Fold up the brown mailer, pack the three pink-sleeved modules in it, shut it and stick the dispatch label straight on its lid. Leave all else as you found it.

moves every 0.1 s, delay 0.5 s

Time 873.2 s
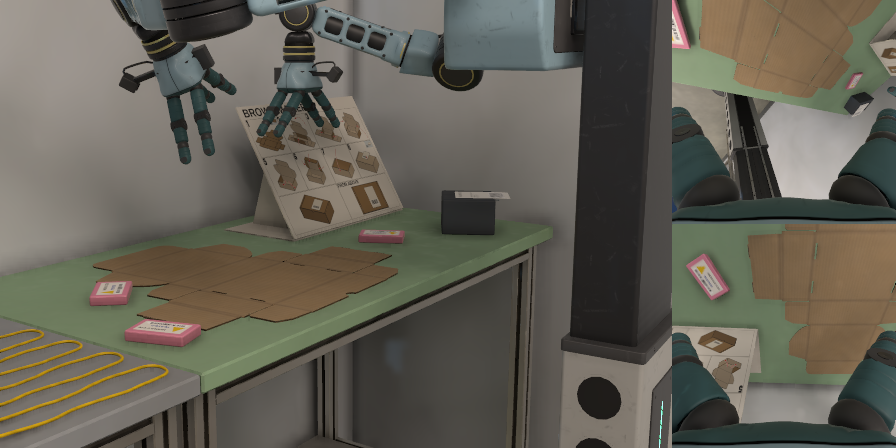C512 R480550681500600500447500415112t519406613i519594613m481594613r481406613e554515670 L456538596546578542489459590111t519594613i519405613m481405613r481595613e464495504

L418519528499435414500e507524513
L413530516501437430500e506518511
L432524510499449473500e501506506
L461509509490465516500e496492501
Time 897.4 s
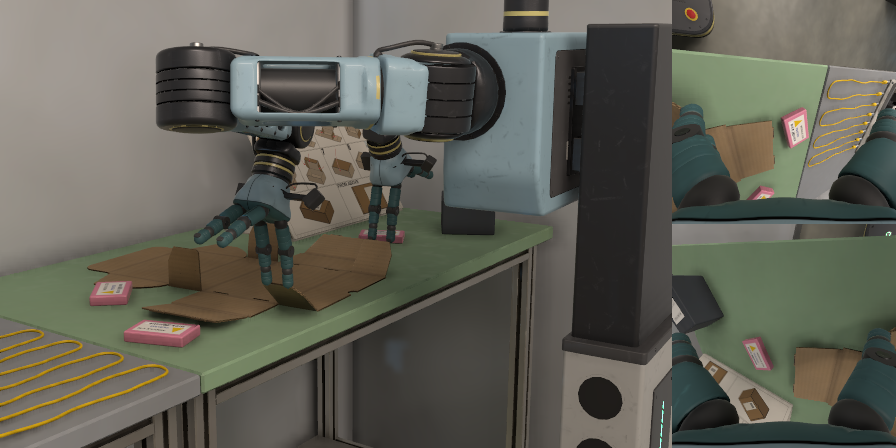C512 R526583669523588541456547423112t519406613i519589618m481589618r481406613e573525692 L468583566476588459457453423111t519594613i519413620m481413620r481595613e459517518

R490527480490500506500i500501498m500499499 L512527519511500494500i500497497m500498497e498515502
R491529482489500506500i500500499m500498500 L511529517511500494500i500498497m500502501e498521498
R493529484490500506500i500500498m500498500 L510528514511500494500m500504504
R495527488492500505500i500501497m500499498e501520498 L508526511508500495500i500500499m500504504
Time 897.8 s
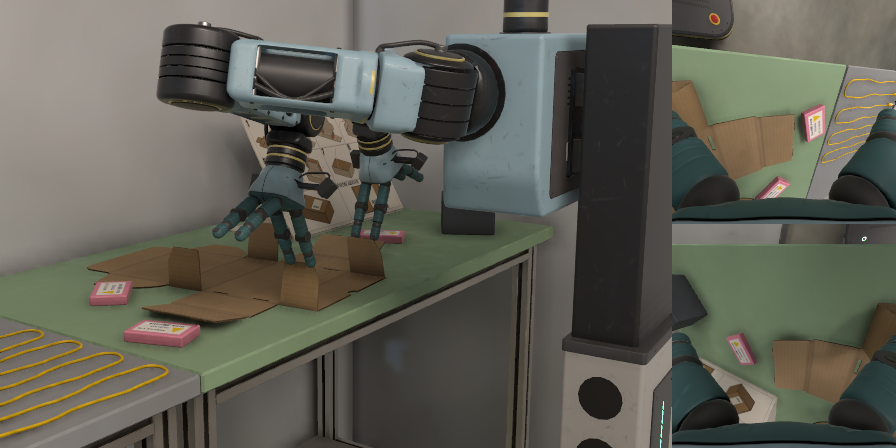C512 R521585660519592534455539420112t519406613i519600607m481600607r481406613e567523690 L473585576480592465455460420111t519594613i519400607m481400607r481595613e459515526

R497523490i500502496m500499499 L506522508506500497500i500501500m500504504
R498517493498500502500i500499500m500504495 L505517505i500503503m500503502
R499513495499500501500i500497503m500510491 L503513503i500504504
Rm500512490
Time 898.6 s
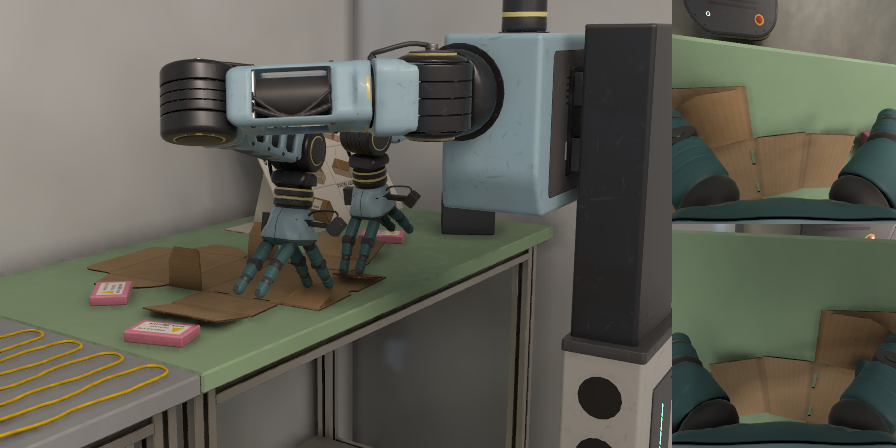C512 R515602650509598516452519415112t519405613i519594613m481587618r481406613e567532690 L479602586491598484452481414111t519594613i519403610m481407614r481595613e458525526

R500501500t500507505i500493505m500495503r500507505 L500500499t500494505i500508506m500507504r500493505
R499493499t500513509i500487509m500485510r500513509 L499487499497500501500t500487508i500514509m500513508r500486508
R498483499t500512508i500487509m500484512 L495472499t500488508i500513509m500513509
R497473503502499499500t500512507i500487508m500487508r500510505 L487455497497500501500t500489507i500513508m500513508r500489506
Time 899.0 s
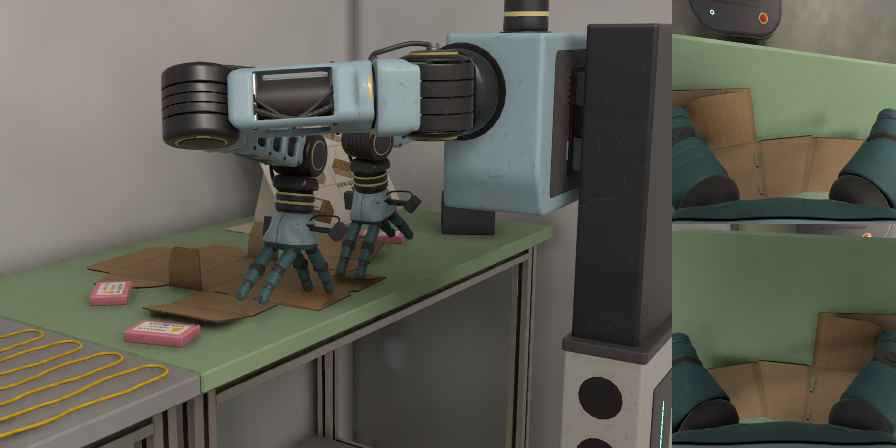C512 R515603650508599515451517414112t519405613i519594613m481596611r481406613e568532690 L479603586492599486452484414111t519594613i519405612m481409615r481595613e458526525

R497466508503499499500t500511507i500489507m500488508r500510506 L478447497497500501500t500489507i500512508m500511507r500488508
R498463512t500511507i500490506m500489507r500509506 L467453510500499498500t500490506i500511507m500514507r500488508e501479496
R498463512502500502500t500512507i500487508m500487508r500513508 L458465528503499494500t500486507i500513507m500513505r500489507e501485510
R496469503502499509500t500513504i500487506m500487506r500513506 L453479544506499491500t500488505i500513505m500512504r500488505
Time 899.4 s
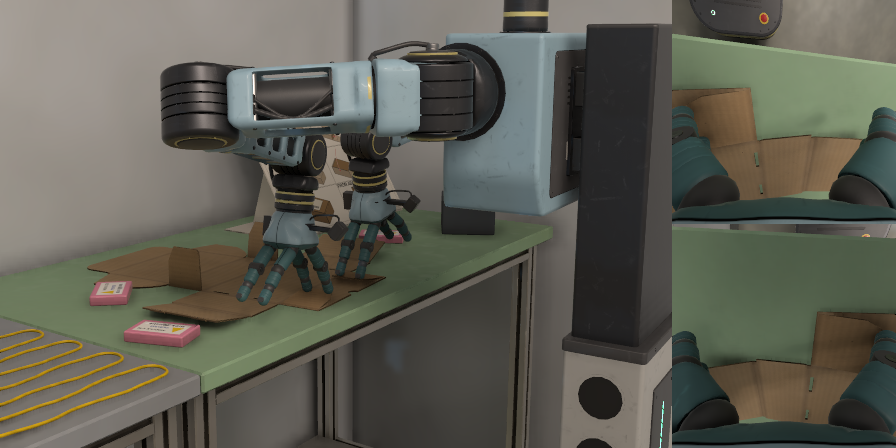C512 R515602649509599515452517414112t519414619i519588618m481588618r481414619e567531690 L479601586491599485452483414111t519586619i519413618m481416620r481586619e458524525

R494479491502499517500t500512502i500488504m500488504r500514504 L452488552507499490500t500489503i500512503m500511502r500489503
R493491480501498523500t500512501i500489502m500489502r500512502 L452495553507500491500t500487501i500510502m500514501r500490502
R495501474500498524500t500513500i500487500m500487500r500514500 L452499550506500492500t500488500i500513500m500512500r500486500
R497510476499498521500t500512500i500488500m500488500r500512500 L452505544503500494500t500488500i500512500m500511500r500488500
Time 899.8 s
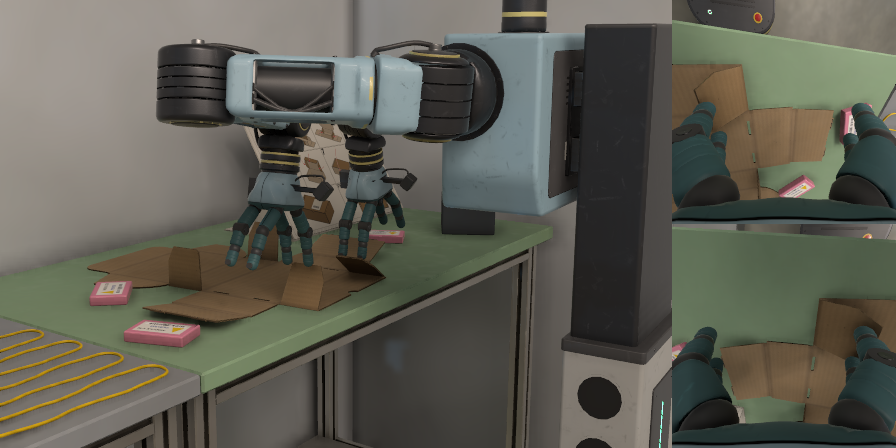C512 R513588653508598517452519414112t519430629i519573627m481573627r481426627e569526691 L468583589494599485452484414111t519571628i519428628m481432629r481571628e459517523

R498516481499498515500t500512500i500489500m500489500r500512500 L454510538501500496500t500489500i500512500m500511500r500488500
R499519488499499509500t500512500i500488500m500488500r500512500e502509500 L464518527500500498500t500488500i500512500m500512500r500488500
R500519494t500512500i500488500m500488500r500512500e500508499 L477525516t500488500i500512500m500512500r500488500
R501517497t500512500i500489500m500488500r500512500e500507499 L489527506t500488500i500512500m500511500r500488500
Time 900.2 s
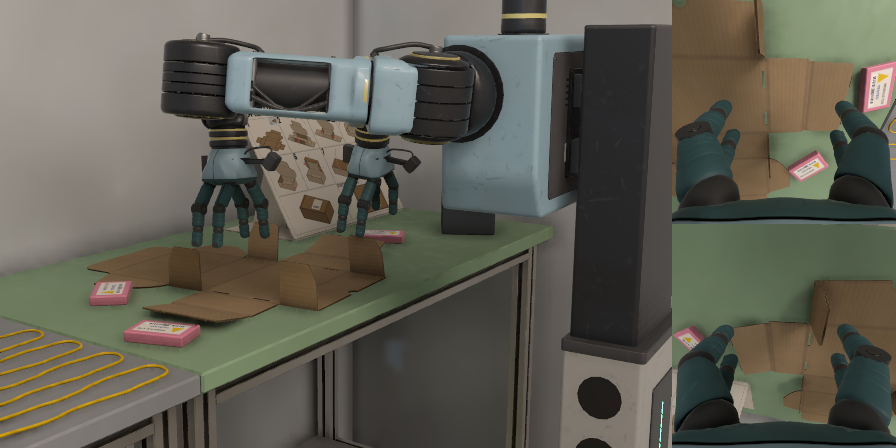C512 R511583649488597519451511414101t519443631i519560631m481560631r481440631e573525692 L453580605505599491451495413100t519557631i519440631m481445631r481560631e459519537

R501515498t500512500i500489500m500488500r500512500e499505499 L496524501t500488500i500512500m500512500r500488500
Rt500512500i500488500m500488500r500512500e500503500 L499515499t500488500i500512500m500512500r500488500
R501505499t500511500i500488500m500488500r500512500 L500507499t500488500i500512500m500512500r500488500
Rt500505500i500488500m500488500r500512500 Lt500495500i500512500m500505500r500488500
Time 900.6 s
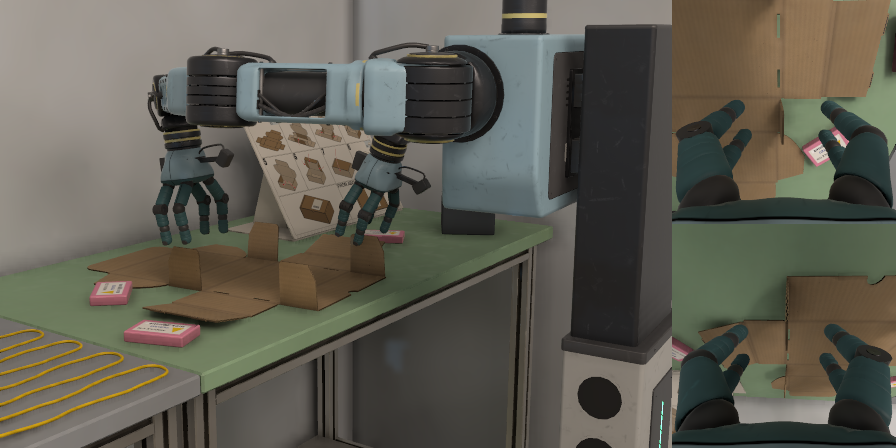C512 R509589644472594518451502413071t519459631i519546631m481546631r481454631e573529692 L438584618513599492451499413071t519542631i519455631m481457631r481546631e464524554

Ri500498500m500498500r500502500 Lt500495500i500505500m500506500r500495500
Rt500509498i500488497m500488497r500511497 Li500505500m500504500r500495500
Rt500502500i500495500m500495500r500504500 Lt500496499i500504499m500505499r500496499
Rt500507498i500487497m500487497r500513497 Lt500491497i500513496m500513496r500487496
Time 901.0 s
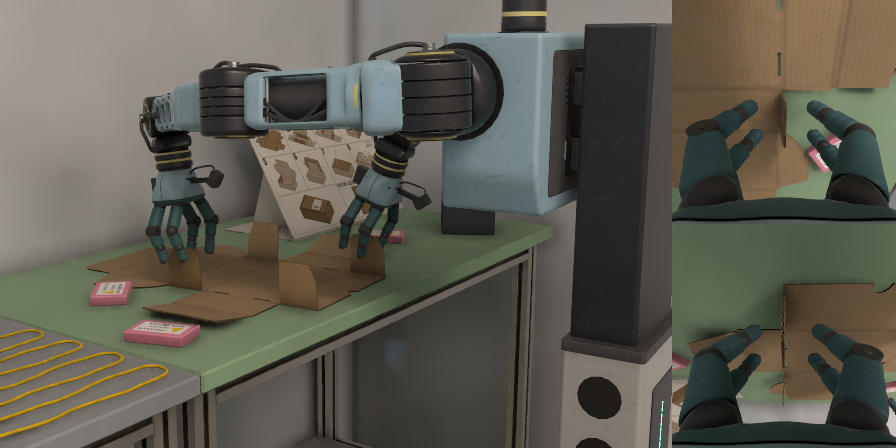C512 R509593643471594518451501413040t519475631i519532631m481531631r481470631e573530692 L436592619512599492451499413040t519526631i519470631m481472631r481530631e466527556

Rt500497501i500499501m500500501r500500501 L501499498t500501500i500502500m500501500r500498500
Lt500502501
hold
hold
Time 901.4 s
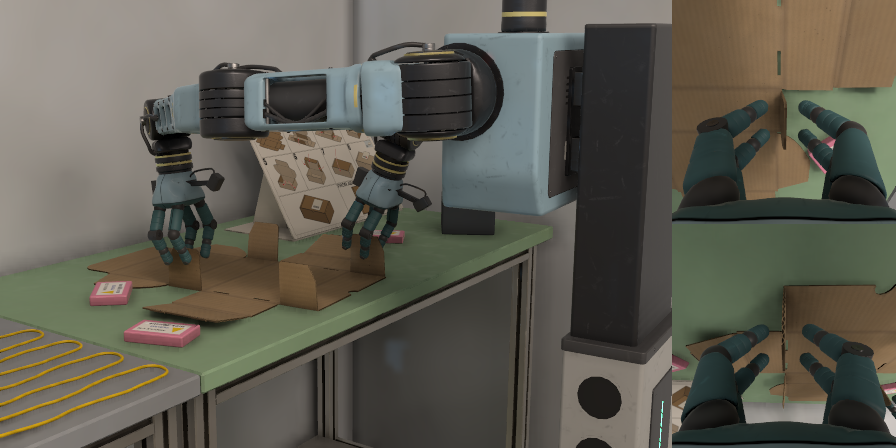C512 R509594643471594517451501413026t519481630i519523631m481523630r481477630e574530692 L436592619511599492451499413029t519521631i519476631m481477631r481524631e465527556

Rt500505500i500495500m500495500r500504500 L502500498t500495500i500504500m500505500r500496500
Ri500495500m500495500 Lm500505500
Rt500505500i500495500m500495500 Lt500495500i500505500m500505500r500495500
Rt500505500i500495500m500495500r500504500 Lt500495500i500505500m500505500r500495500
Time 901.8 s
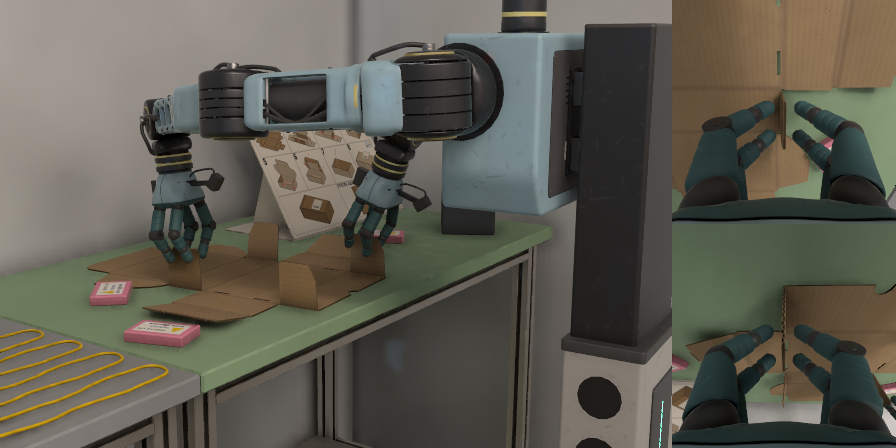C512 R509594643471594517451501413024t519479631i519520631m481520631r481480631e574530692 L436592619511599492451499413024t519521631i519480631m481480631r481520631e465527556

Rt500505500i500495500m500495500r500504500 L501499499t500495500i500504500m500505500r500496500
Rt500505500i500495500m500495500r500504500 Lt500495500i500505500m500505500r500495500
Rt500505500i500495500m500495500r500504500 Lt500495500i500505500m500505500r500495500
Rt500505500i500495500m500495500r500504500 Lt500495500i500505500m500505500r500495500
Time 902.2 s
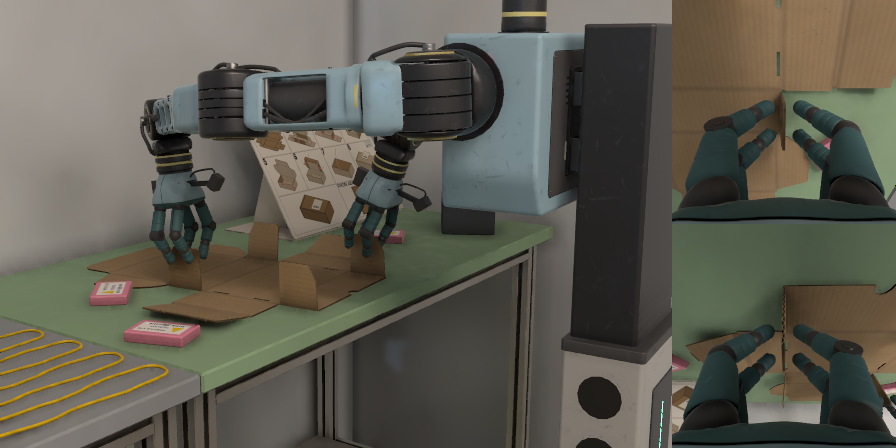C512 R509594643471594517451501413016t519484631i519516631m481516631r481483631e574530692 L436592619511599492451499413016t519516631i519484631m481484631r481517631e465527555

Rt500505500i500495500m500495500r500504500 Lt500495500i500505500m500505500r500495500
Rt500503500i500495500m500495500r500504500 Lt500499500i500505500m500501500r500495500
Rt500500499i500500499m500499500r500504501 Li500500499r500495500
Rt500500499i500500499m500500499r500502500 Lt500489495i500513493m500515493r500488494
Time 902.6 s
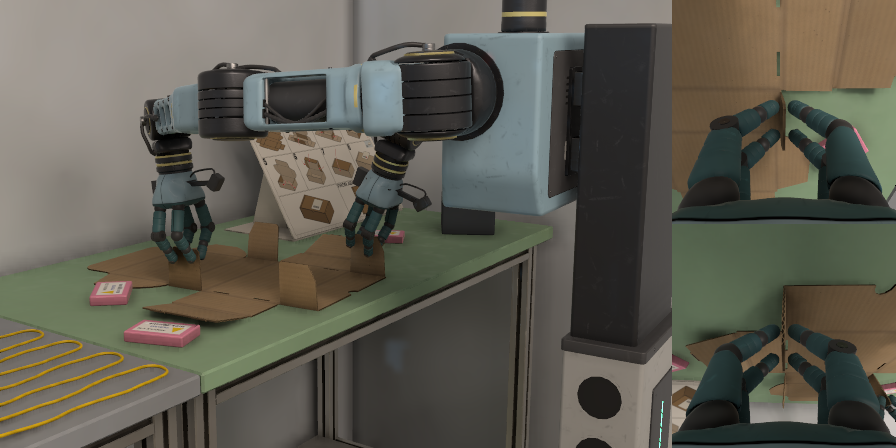C512 R509594643471594517451501413004t519490631i519511631m481511631r481487631e574530692 L436592619511599492451499413005t519510631i519489631m481489631r481512631e465527555

Rt500512494i500484492m500485492r500513493 Lt500480489i500527484m500529483r500475484
Rt500521489i500471482m500471482r500526483 Lt500474484i500536474m500537473r500466474
Rt500526484i500463473m500463473r500534475 Lt500476484r500468475
Li500534475
R500499500499500499500m500465474 L501499498501499501500
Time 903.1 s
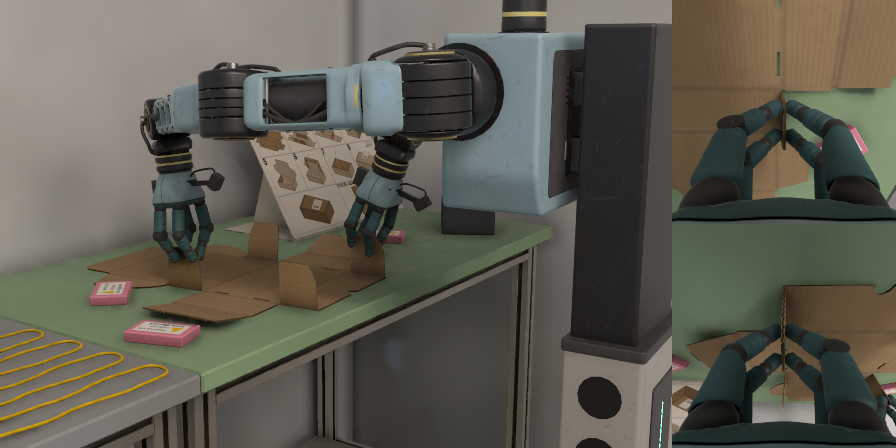C512 R509594643471594517451501413001t519491631i519509631m481508632r481491632e574530692 L436592619511599492451499413000t519507631i519492631m481491631r481507631e465527555

R498498500498500497500 L503499497502499504500
R496497502496500493500 L505498496505500507500
R494497502494500489500 L507497493507500510500e488490470
R492497504493500486500 L509497491510501512500
